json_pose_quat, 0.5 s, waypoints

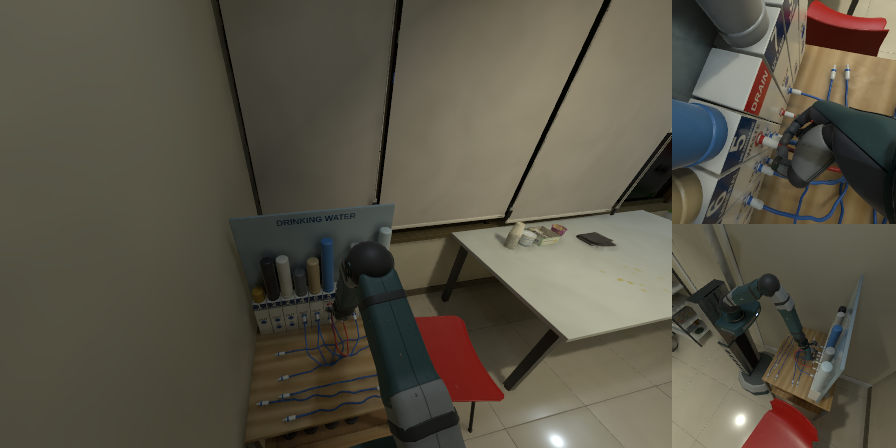R 630 68 933, 55 58 -60, -1 -71 -70, 0, tips 18 38 106, 20 53 107, 6 45 62. Camera 24 156 1775, 83 -16 -54, -19 -98 0
{"arm": {"position": [0.630, 0.068, 0.933], "rotation": [0.361, -0.887, 0.113, -0.265], "gripper": 0.000, "thumb": [0.018, 0.038, 0.106], "index": [0.020, 0.053, 0.107], "middle": [0.006, 0.045, 0.062]}}

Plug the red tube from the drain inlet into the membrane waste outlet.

{"arm": {"position": [0.646, 0.069, 0.936], "rotation": [0.361, -0.886, 0.111, -0.269], "thumb": [0.019, 0.052, 0.098], "index": [0.021, 0.040, 0.100], "middle": [0.006, 0.044, 0.063]}}
